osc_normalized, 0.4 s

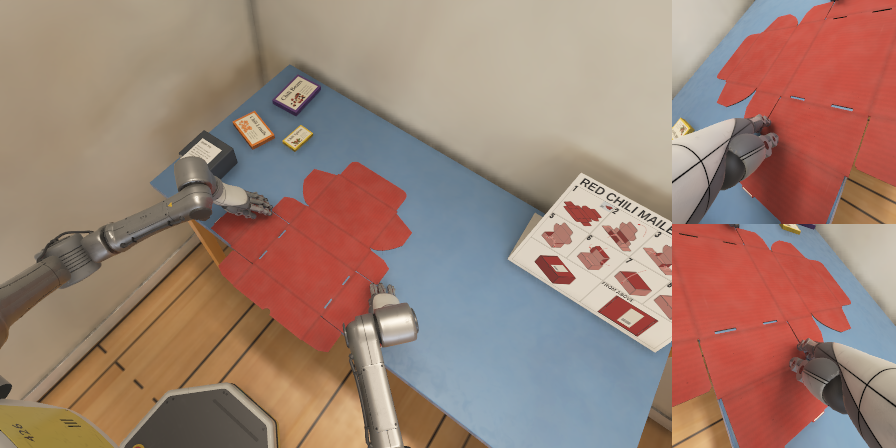R 625 -222 823, -24 -16 -96, 81 51 -29, 39, tips 30 105 101, 28 155 105, 5 164 113, -19 156 106. L 620 273 822, -25 16 -96, -82 49 29, 38, tips 31 -105 101, 28 -155 105, 5 -165 111, -19 -156 106. Base. Camera 367 -247 1828, 38 25 -89, 60 -80 3

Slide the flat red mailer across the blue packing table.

[-0.151, -0.111, 0.002, 0.000, 0.000, 0.000, 0.28, 0.000, 0.000, 0.000, 0.000, 0.000, 0.000, 0.000, 0.006, -0.016, 0.000, 0.000, 0.000, -0.160, -0.105, 0.001, 0.000, 0.000, 0.000, 0.28, 0.000, 0.000, 0.000, 0.000, 0.000, 0.000, 0.000, 0.000, 0.000, 0.000, 0.000, 0.000, 0.000, 0.000, 0.000]
